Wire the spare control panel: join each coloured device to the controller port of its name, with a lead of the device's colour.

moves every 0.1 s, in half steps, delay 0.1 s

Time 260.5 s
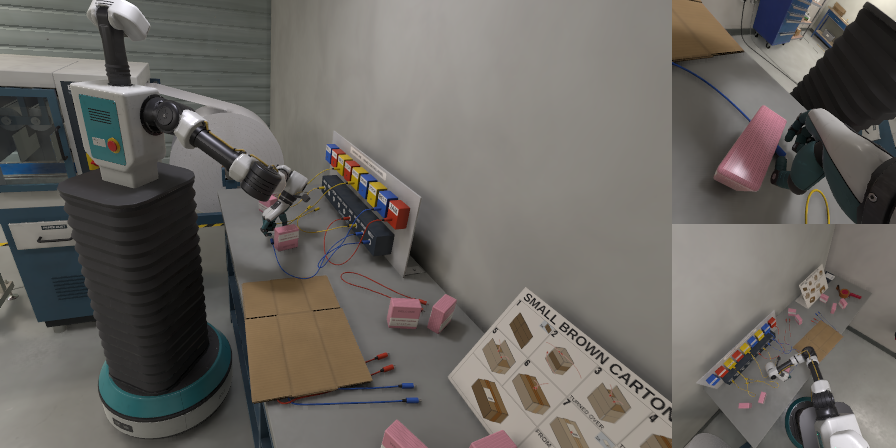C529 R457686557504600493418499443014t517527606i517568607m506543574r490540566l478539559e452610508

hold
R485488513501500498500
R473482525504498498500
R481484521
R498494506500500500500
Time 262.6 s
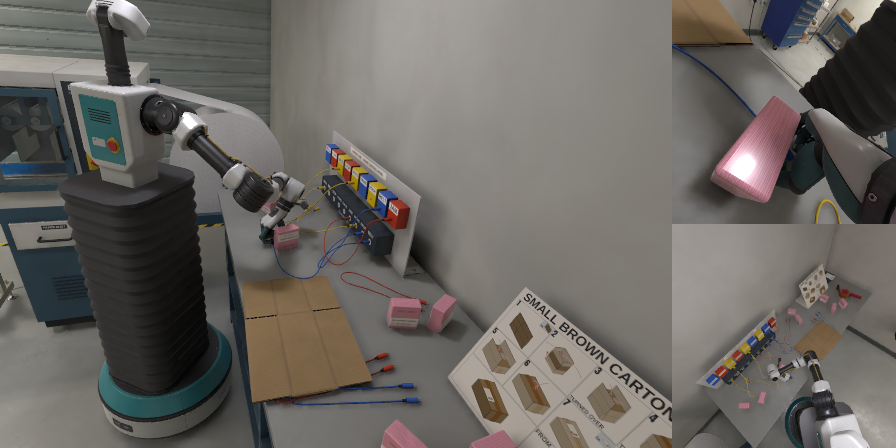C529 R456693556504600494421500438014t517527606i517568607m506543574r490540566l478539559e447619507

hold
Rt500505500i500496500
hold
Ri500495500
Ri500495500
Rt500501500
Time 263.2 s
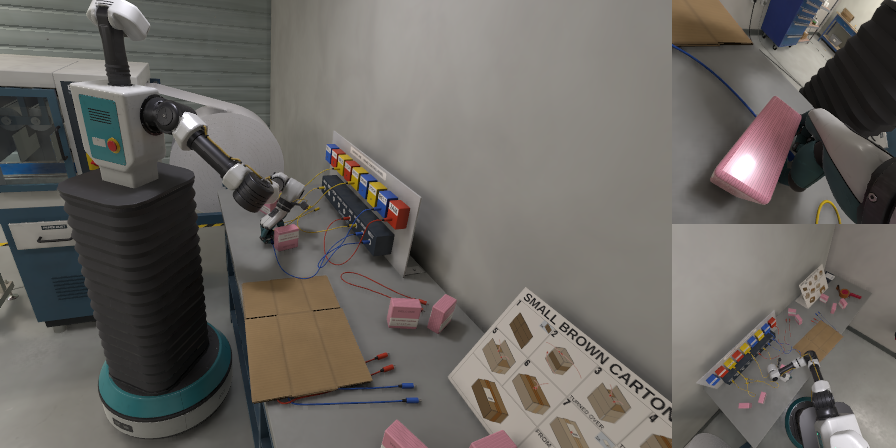C529 R456694555504600495421500438007t517531606i518563608m506543574r490540566l478539559e447619507

Rt500497500i501495500
Rt500496500i501495500
Ri501495500
Ri500495500
Rt501506498i501496497
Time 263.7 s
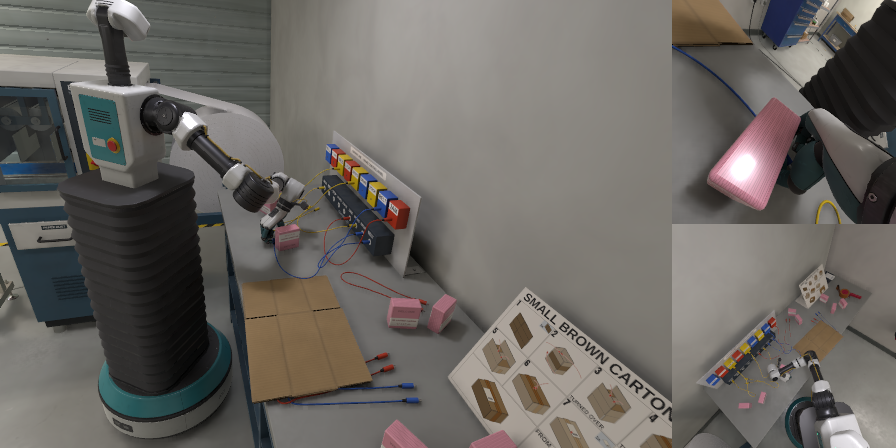C529 R456694555504600495421500438007t517528606i519557608m506543574r490540566l478539559e447619507

Rt502518492i503487490m500500497r500500498l501501498
Rt503527485i505480483r500500497
R499498502t503526484i504480485m500500497l501501497
Rt503522487i504481487m500500497r500500497
Rt499499504i499501505m500500503r500500503l500499503
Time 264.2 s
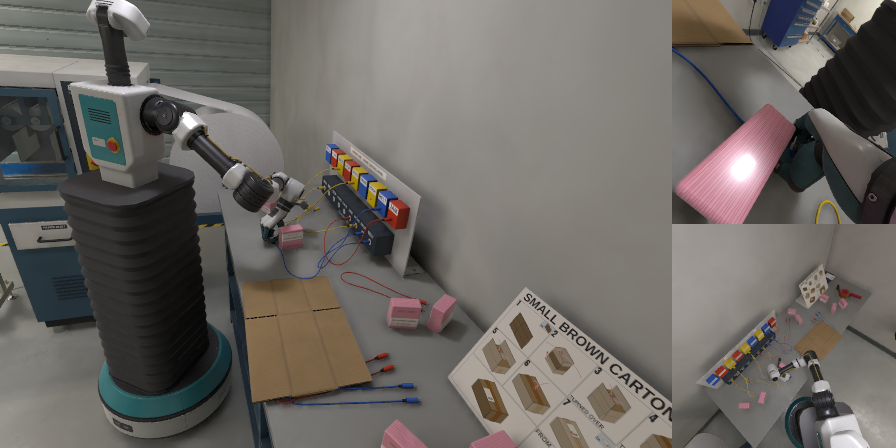C529 R456693555504600494421500438000t519539603i520550604m506543571r490540563l479540557e447619507

Rt499500503i499501504
Rt499502502
Rt500504499i500498500m500500501r499500500l500501500
R499498502m500500499r500500498l500500498
R499498502m500500498l500500498
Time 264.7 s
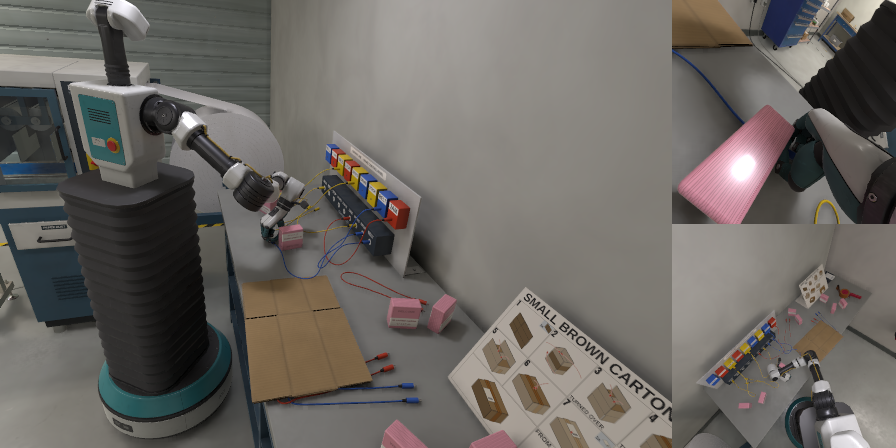C529 R456693555504600494421500438000t517539606i520550606m507543574r490540566l479539559e447618507

hold
Rt501505498i501497499m500500498r500501499
Rt501505497i501496498r500501499l500501499
Rt500502499i500499500m500500497r500500497l501501497
Rr500500497
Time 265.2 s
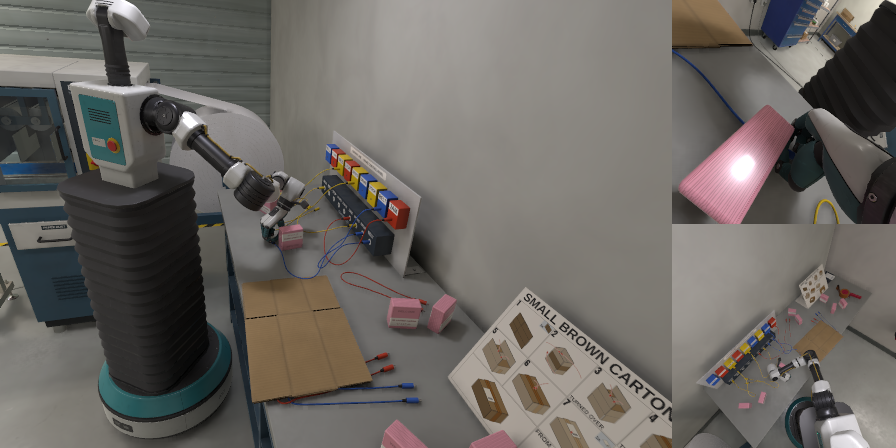C529 R456693556504600495421500438000t518539606i520550606m507543571r490541563l478540557e447618507

Rt500501499m500501498l500500498
Rr499501499
hold
hold
Ri500500501
Rt500500499i500503501m500500501r500500501l501500501
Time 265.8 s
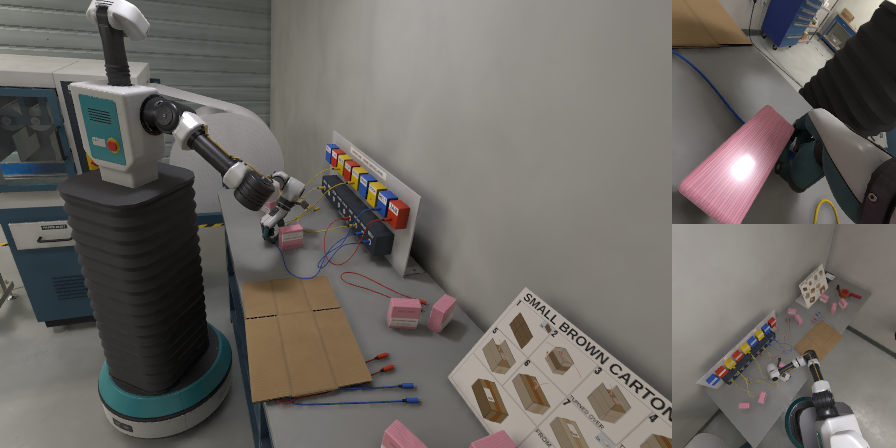C529 R456693556504600495421500438000t517538606i520550606m507544568r490541560l478540555e447618507

Rt500494500i499510501m500499503r500500502l501500502
Rt500489502i498516502m500499505r500499505l500500503
Rt500489501i498515502m499500505l500500503
Ri498512501
Rt500498500i498508501m500500501
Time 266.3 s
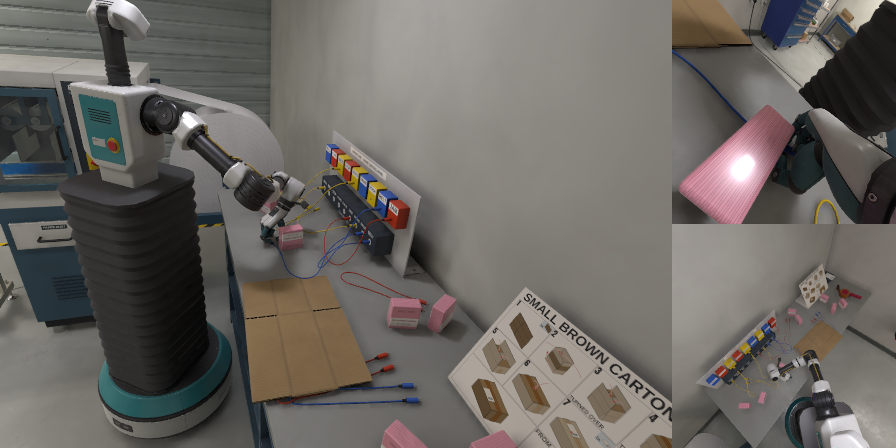C529 R456693555504600495421500438011t517528607i518565608m506543574r490540565l478540558e447618507

Ri499501500r500500501l500499501
Ri500498500
hold
hold
R502486504t500500499i500499500l501500500
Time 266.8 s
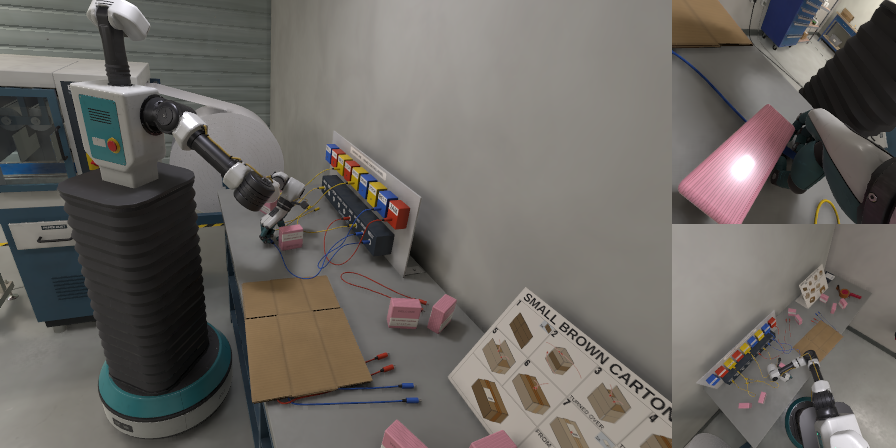C529 R456693556504600495421500438014t517527607i517568608m506543574r490540566l478539559e447618507

R505474507
R507468508
R507468508
R507470508
R507472508
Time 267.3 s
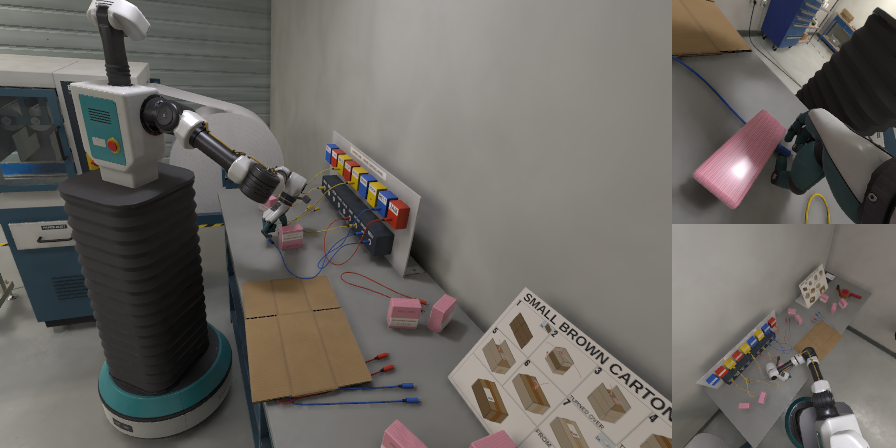C529 R458687557504600494421500438013t517527606i517567608m506543574r490540566l479539559e451612508

R503480505
hold
hold
hold
R483492515503500500500
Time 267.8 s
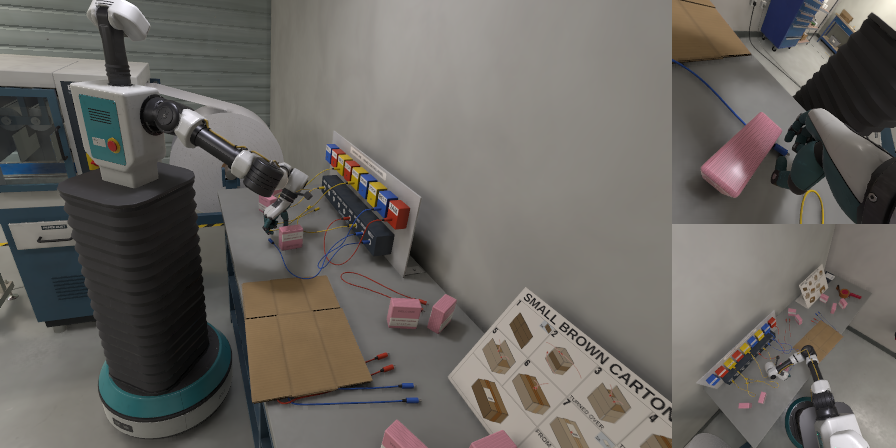C529 R459684558504600495421500438013t517527606i517567608m506543574r490540566l479539559e454607509

R470488525503502500500
R476494517500504497500
R494506498497506498500
R511510486
R519508482497502500500
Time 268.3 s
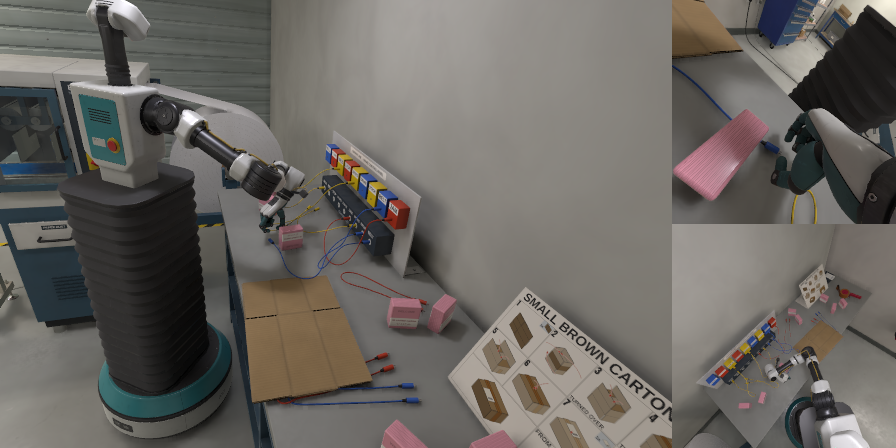C529 R455684560505600494420501441013t517527606i517567608m506543574r490540566l479539559e453610509

R513504487
hold
hold
hold
hold
R494508501498502499500
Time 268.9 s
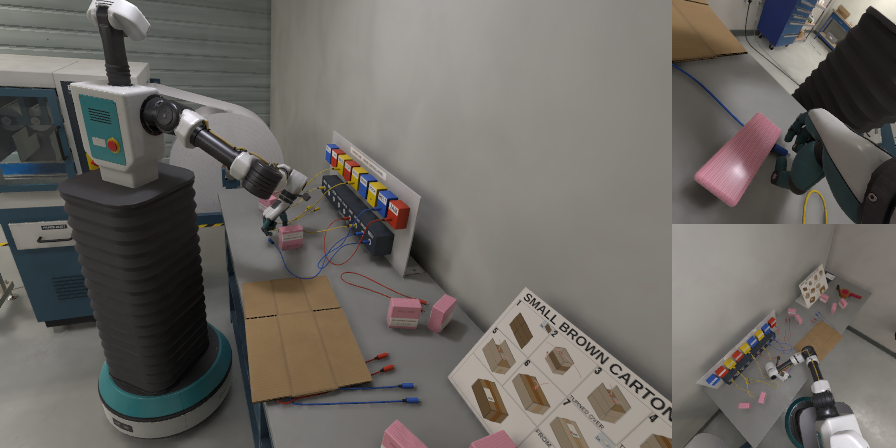C529 R458685557505600493419500441013t517527606i517567608m506543574r490540566l479539559e453608508

R493518499
R490524497
R490522497498502499500
R490522497
R490520497
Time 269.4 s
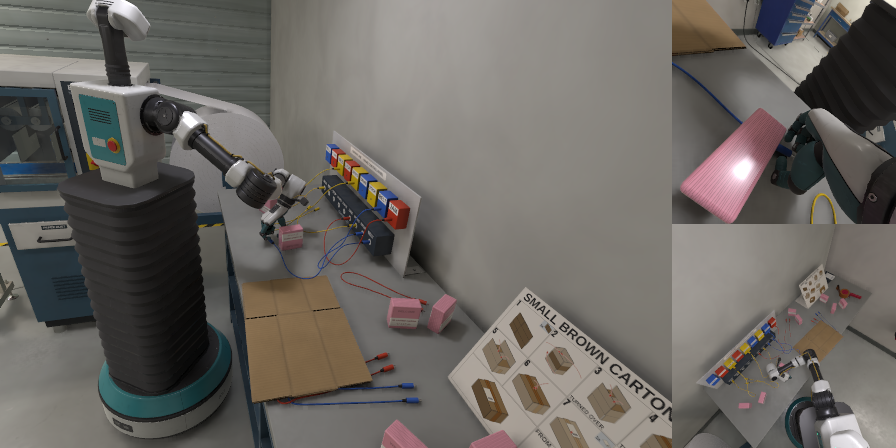C529 R456691557505600492418500442013t517527606i517567608m506543574r490540566l479539559e449616508

R490518497
R494516498
R496510499
R496506499
hold
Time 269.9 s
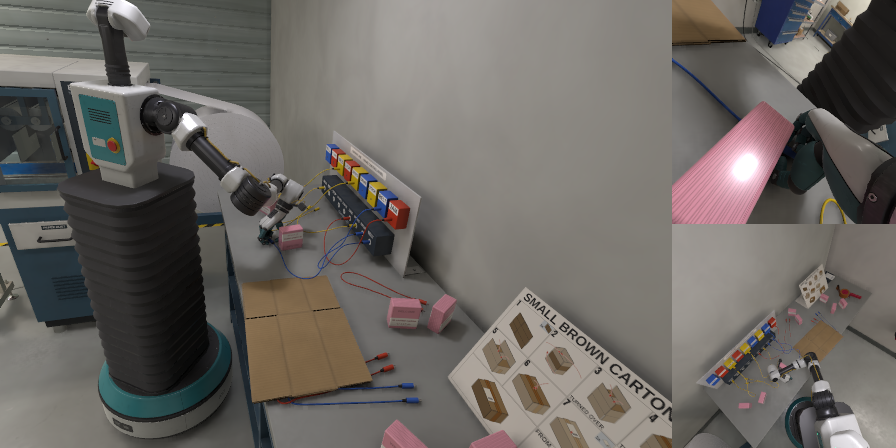C529 R455695556505600492418500442013t517527606i517567608m506543574r490540566l479539559e445622507

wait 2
Rt500505500i500496500
hold
Ri500496500
Ri500496500
Rt500502501i500496501
